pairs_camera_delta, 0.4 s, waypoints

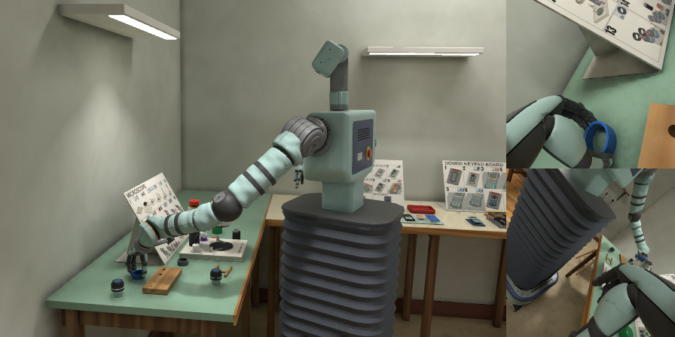R 214 73 1968, -2 98 18, -36 16 -92, 59, tips 12 -10 103, 12 88 104, 5 37 62. L -395 358 1460, -2 99 17, 80 12 -58, 38, tips 13 -10 104, 20 -61 105, 5 -61 105. Base. Camera 631, 2 -98 -17

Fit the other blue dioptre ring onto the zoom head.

R: position x=+0 y=+0 z=+0 grip=+1 thumb thumb_x=+0 thumb_y=+0 thumb_z=+0 index index_x=+0 index_y=+1 index_z=+0 middle middle_x=+0 middle_y=+1 middle_z=+1 | L: position x=+0 y=-30 z=-6 grip=-15 thumb thumb_x=+0 thumb_y=-10 thumb_z=-1 index index_x=-1 index_y=+7 index_z=-1 middle middle_x=+0 middle_y=+6 middle_z=-2 | base forward=+0 left=+0 turn_left=+0.0
